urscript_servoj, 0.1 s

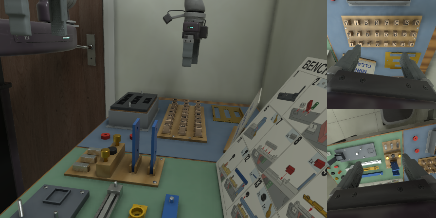R joints 10 -7 18 136 0 34 -10, 280 -226 292, 0 0 -100, -1 100 0, 94. L joints -1 41 13 81 0 46 -10, 529 183 212, -1 0 -100, 17 98 -1, 94. Torso joints 793. Base. Camera 551 -617 292, -12 95 -30, 99 15 5
servoj([0.1667, -0.1266, 0.3083, 2.3679, 0.0007, 0.5943, -0.1750]) # right
rq_move(0) # right
servoj([-0.0089, 0.7083, 0.2287, 1.4105, 0.0070, 0.8011, -0.1715]) # left
rq_move(0) # left
set_torso([0.793])
set_base([0.000, 0.000, 0.0000])

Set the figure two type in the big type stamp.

servoj([0.1671, -0.1216, 0.3009, 2.3721, 0.0007, 0.5923, -0.1754]) # right
servoj([-0.0091, 0.7072, 0.2323, 1.4082, 0.0070, 0.8009, -0.1712]) # left
set_torso([0.768])
set_base([0.000, 0.000, -0.0002])
